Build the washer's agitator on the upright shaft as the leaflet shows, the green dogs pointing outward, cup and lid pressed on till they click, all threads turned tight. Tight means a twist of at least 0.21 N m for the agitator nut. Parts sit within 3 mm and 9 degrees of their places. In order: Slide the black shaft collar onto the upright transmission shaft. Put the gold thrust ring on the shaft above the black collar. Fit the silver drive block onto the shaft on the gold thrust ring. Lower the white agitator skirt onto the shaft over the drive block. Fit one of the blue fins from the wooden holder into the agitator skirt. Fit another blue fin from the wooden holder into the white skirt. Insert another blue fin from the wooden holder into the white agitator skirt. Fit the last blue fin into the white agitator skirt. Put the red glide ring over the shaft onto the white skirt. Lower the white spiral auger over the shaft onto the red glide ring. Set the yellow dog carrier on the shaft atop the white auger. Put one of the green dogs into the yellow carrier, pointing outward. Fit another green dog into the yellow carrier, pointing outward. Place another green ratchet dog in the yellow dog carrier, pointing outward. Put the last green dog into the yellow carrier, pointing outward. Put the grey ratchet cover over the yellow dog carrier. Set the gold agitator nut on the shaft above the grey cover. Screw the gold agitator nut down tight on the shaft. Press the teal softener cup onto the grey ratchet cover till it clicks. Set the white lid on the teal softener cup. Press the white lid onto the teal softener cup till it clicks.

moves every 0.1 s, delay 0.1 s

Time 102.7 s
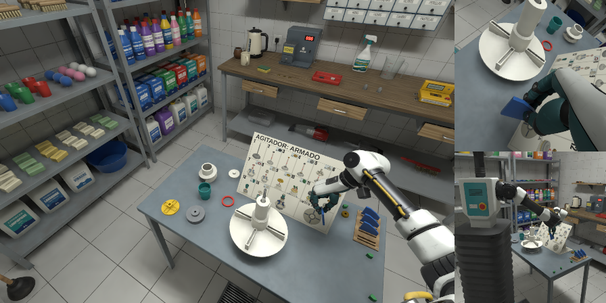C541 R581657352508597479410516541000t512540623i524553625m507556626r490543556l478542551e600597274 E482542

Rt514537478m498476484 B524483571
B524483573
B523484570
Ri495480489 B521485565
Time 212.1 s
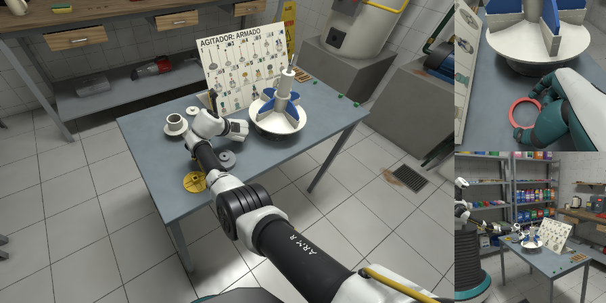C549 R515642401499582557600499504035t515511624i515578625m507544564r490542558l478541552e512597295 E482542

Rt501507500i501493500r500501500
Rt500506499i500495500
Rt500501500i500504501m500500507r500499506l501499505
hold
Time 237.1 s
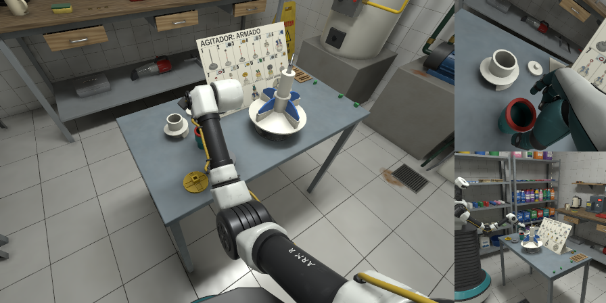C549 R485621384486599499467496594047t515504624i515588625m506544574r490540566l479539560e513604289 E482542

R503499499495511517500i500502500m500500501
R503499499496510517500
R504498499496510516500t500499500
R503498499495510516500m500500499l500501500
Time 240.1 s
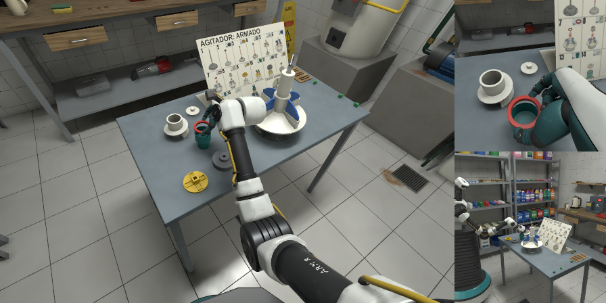C549 R486622384443582499497499600036t515511624i515580625m506545565r490541557l478541552e525612285 E482542

hold
R501483499
R504468501
R514452506500499500500
R524448510499498500500
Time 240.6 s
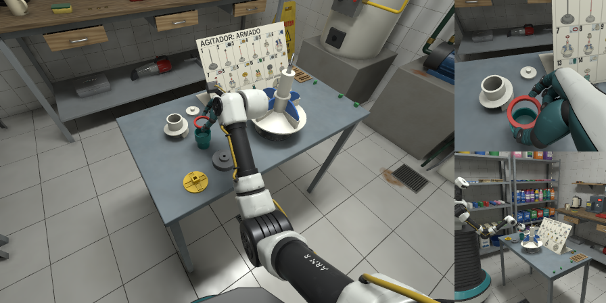C549 R487615385442582500497499600036t515511624i515580625m506545565r490541557l478541552e525610287 E482542

R533445514499498499500
R537447515499498499500
R538449516
R540450515500498499500
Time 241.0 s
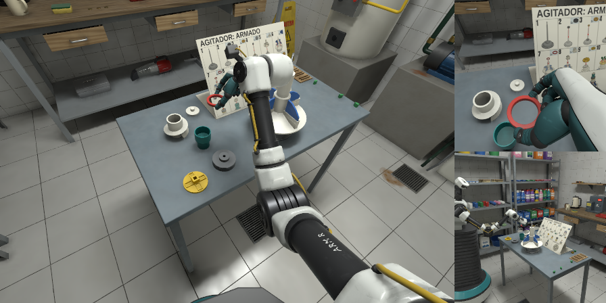C549 R499595390443582497495500600036t515512624i515580625m506545565r490541557l478541552e533601298 E482542

R541451515
R543451515501498499500
R544453515501499499500
R546455514501500498500
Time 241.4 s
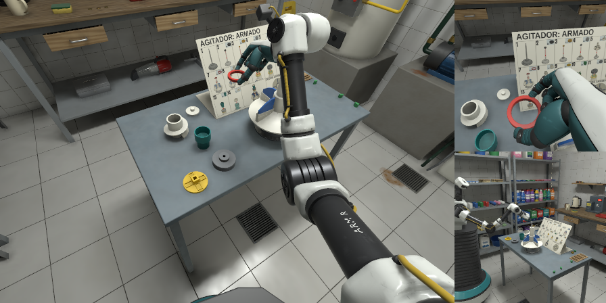C549 R515577396444583496492500600036t515512624i515580625m506545565r490541557l478541552e544588308 E482542

R549460513501502499500
R552465513501503500500
R556473512501505501500
R560478512500507502500
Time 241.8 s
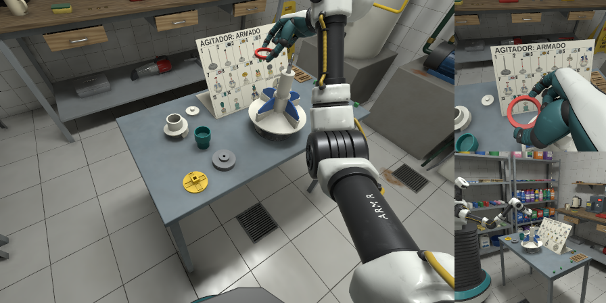C549 R535563402445583498495499600036t515512624i515580625m506545565r490541557l478541552e555574314 E482542

R561487511500509503500
R562493510500510503500
R558503509500511501500
R550509508499510499500
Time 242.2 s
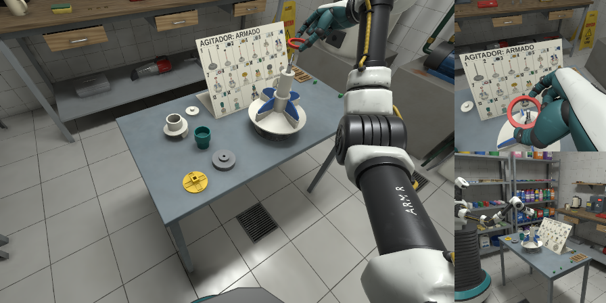C549 R558559406442581504506499600036t515512624i515580625m506545565r490541557l478541552e566564314 E482542

R531508504499507499500
R512503501
hold
R498498498
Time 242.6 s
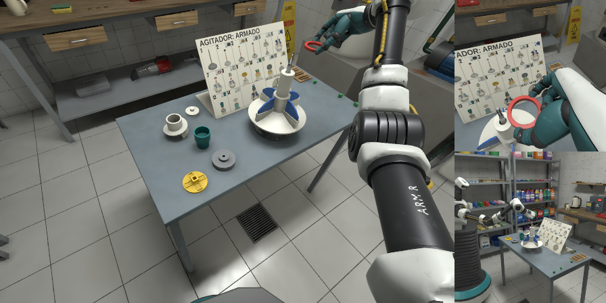C549 R569562408443582508514501599036t515512624i515580625m506545565r490541557l478541552e570562313 E482542

hold
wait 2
R499499497
hold
hold
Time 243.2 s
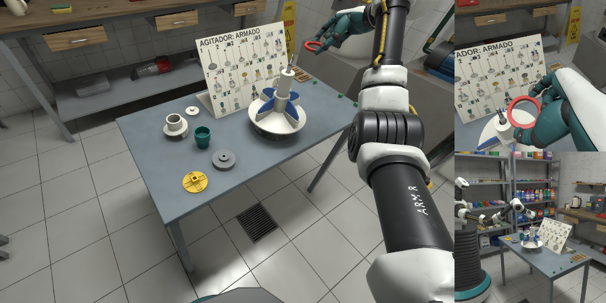C549 R569562408443582508514500599036t515512624i515580625m506545565r490541557l478541552e570562313 E482542

hold
R484498500
R469500501
R461503502
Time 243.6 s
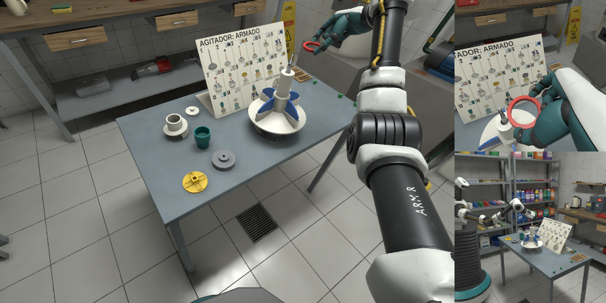C549 R566563409443582508514500599036t515512624i515580625m506545565r490541557l478541552e570563313 E482542

R467506501
R480515500
R491524499
R498532499
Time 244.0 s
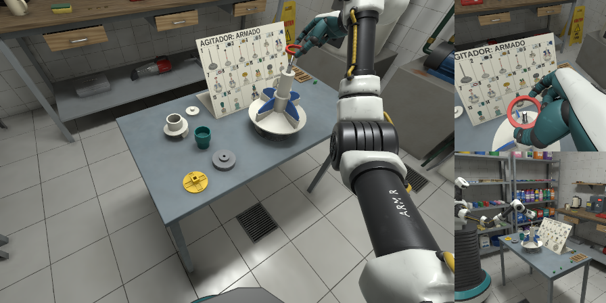C549 R556567410443582508514500599036t515512624i515580625m506545565r490541557l478541552e565568314 E482542

R499533499
R499529498
R499522498
R499513498
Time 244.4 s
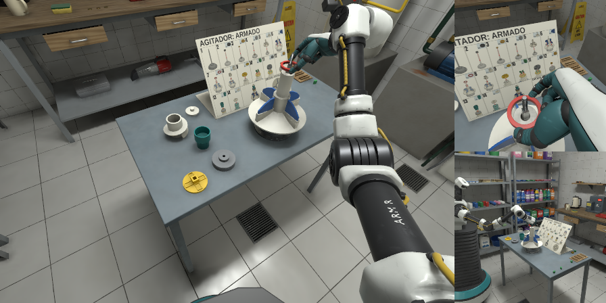C549 R555579410443582508514500599036t515512624i515580625m506545565r490541557l478541552e566576311 E482542

R499506498
R499502498
R499499499
hold
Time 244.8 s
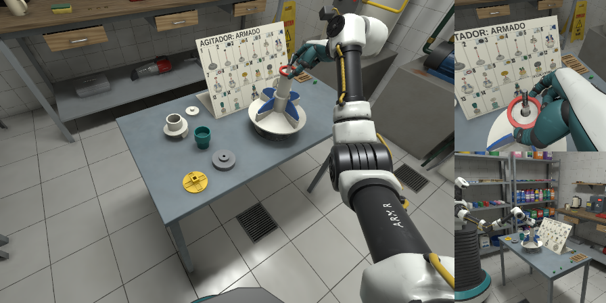C549 R555583410443582508514500599036t515511624i515580625m506545565r490541557l478541552e566578309 E482542

hold
R500499499
hold
R501498498
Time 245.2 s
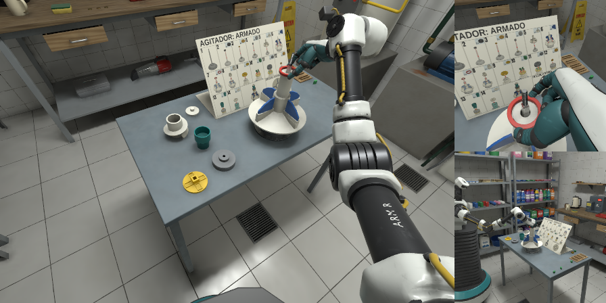C549 R555583410443582508514500599036t515511624i515580625m506545565r490541557l478541552e566578310 E482542

R500498497
R499498497
hold
R498498498
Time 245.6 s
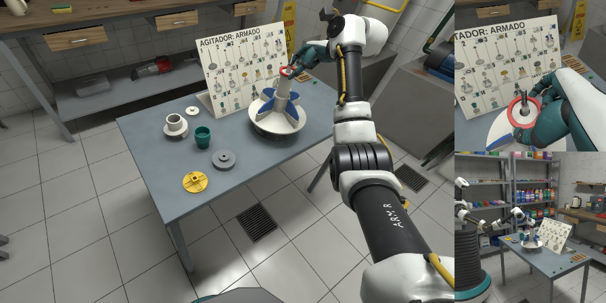C549 R555583410443582508514500599036t515512624i515580625m506545565r490541557l478541552e567578309 E482542

R499499499
hold
hold
hold
R499506498
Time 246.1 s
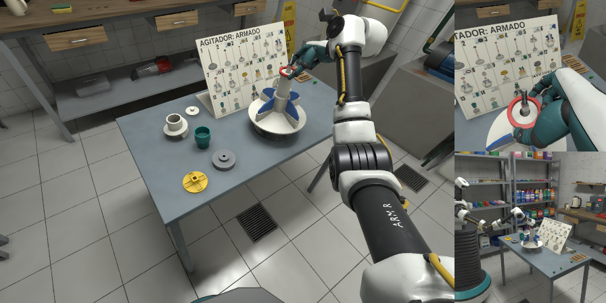C549 R555583410443582508514500599036t515512624i515580625m506545565r490541557l478541552e566578309 E482542

R499516498
R499529498
R499535498501500500500
R499535498
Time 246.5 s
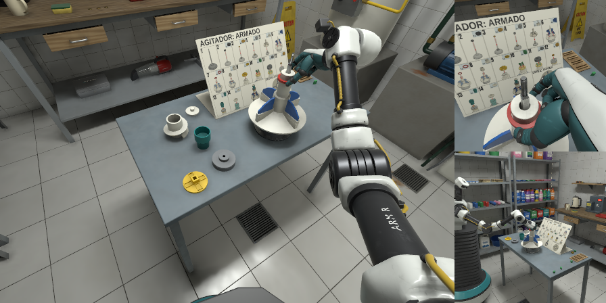C549 R555591410443582508514500599036t515512624i515580625m506545565r490541557l478541552e567581308 E482542

R500529498
R500521499
R499514498
R499507499
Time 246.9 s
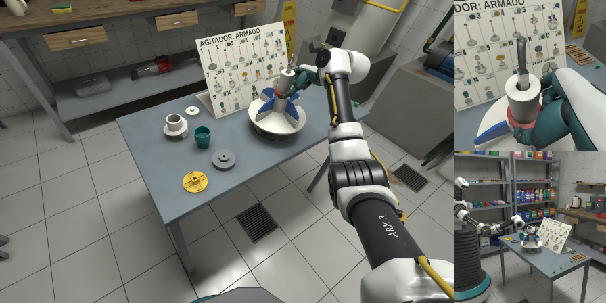C549 R555602410443582508514500599035t515512624i515580625m506545565r490541557l478541552e568586305 E482542

R499502498
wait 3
Rt501504500i500496500
Rt499500500i500500501
Rt500498500i500502500
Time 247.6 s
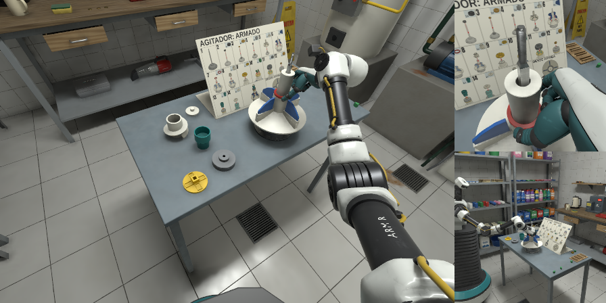C549 R555604410443582508514500599036t516511624i515580625m506545565r490541557l478541552e568587304 E482542

Rt500496500i500504500
Rt500492500i500508500m500499502r500500502l500500502
Rt500494500m500499505l500500503
Rt500497500m500500506r500499506l500499503
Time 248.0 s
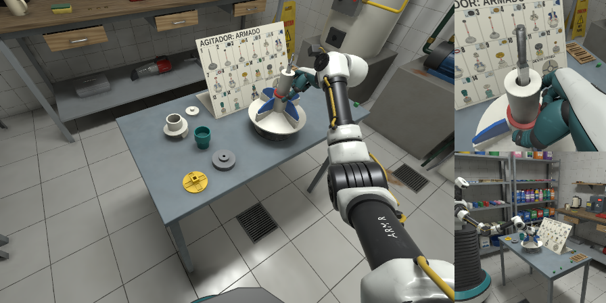C549 R555604410443582508514500599045t516505625i515587626m506544566r490541559l478541553e568587304 E482542

Rm500500506l500500503
Rr500499504l500500502
Rr500500502l500500502
Rt499500500m500500501r500500502
hold
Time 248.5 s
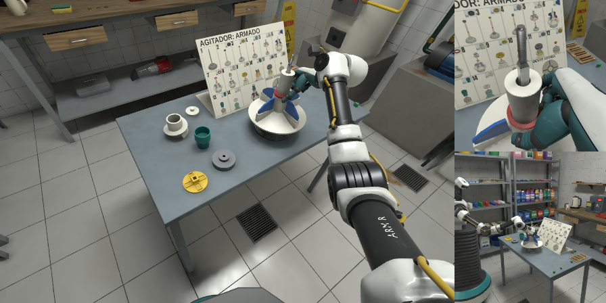C549 R555604410443582508514500599047t515504625i515589626m506544574r490540565l478540558e568587304 E482542

Rl501500501
R501496498i500502500l501499502
R511487497t500507500i500494500l501499501
R522477495t500501500i500499500l500499501
R531469491t501510500i501490500m500500499r500500499l500500499
R530470484499500499500t500498500i500502500m500500501r500500501l500500501
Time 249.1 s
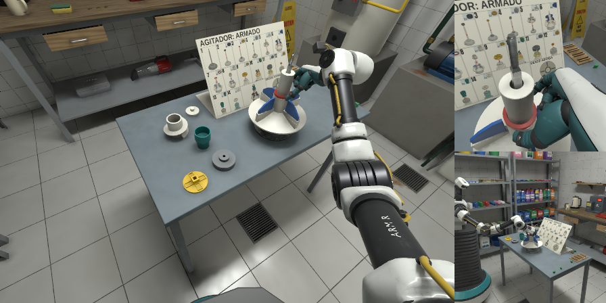C549 R559600409443582508514500599042t515507625i515586626m506544574r490540566l479539559e570585304 E482542

R520477469498500497500
R507487455496500494500m500500501r500500501l500500501
R487497447496499492500
R468502449498498491500
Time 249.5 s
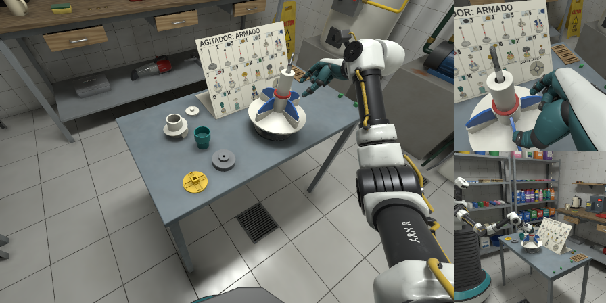C549 R567592399446584507514501599044t515506625i515588626m506544575r490540567l478539560e582586298 E482542

R450508459500494493500
R439511473502491495500
R434513488502489498500
R433514499503488500500
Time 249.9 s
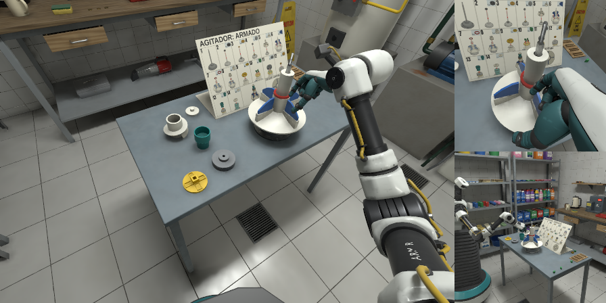C549 R552595384454589503509501600045t515506625i515588626m506544575r490540567l478539560e583595290 E482542

R433515505502488501500
R434516508502488501500
R434516510501489500500
R434517512501490498500
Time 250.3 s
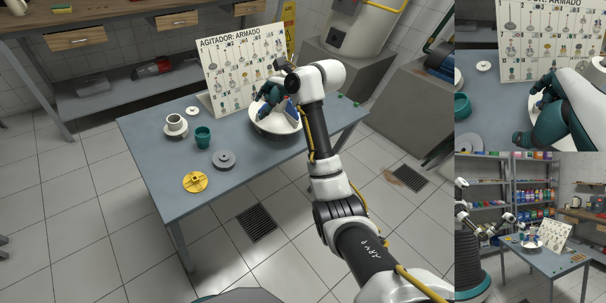C549 R527601385454589499493498600045t515506625i515588626m506544575r490540567l478539560e560604294 E482542

R436517512500490497500
R439517511500491496500
R455512508500494497500
R476506503
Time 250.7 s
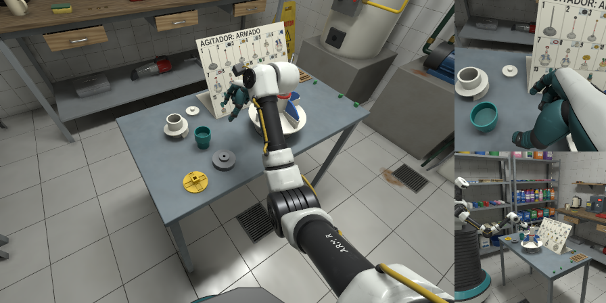C549 R503608390457590492480499598045t515506625i515588626m506544575r490540567l478539560e536602299 E482542

R494500500501499500500
hold
hold
B500499501
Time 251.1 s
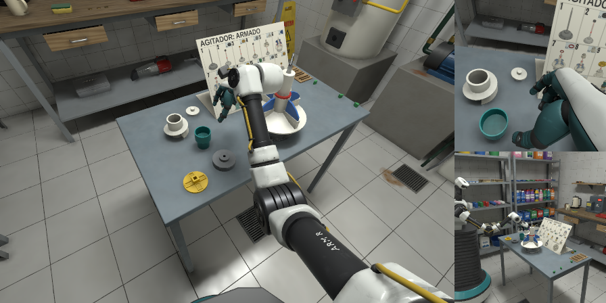C549 R498610391459591492477498597045t515506625i515588626m506544575r490540567l478539560e531600299 E482542

B501491510
B504477525
B507462540
B509451551
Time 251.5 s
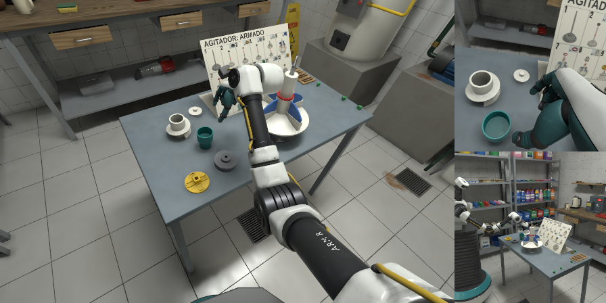C549 R498610391459591492477498597045t515506625i515588626m506544575r490540567l478539560e533601301 E482542

B510445558
B511445558
B510451551
B507463540
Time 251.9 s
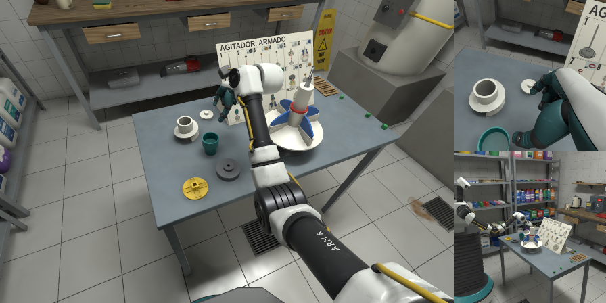C549 R497611391458590492477498597045t515506625i515588626m506544575r490540567l478539560e531600299 E482542

B504478525
hold
hold
hold
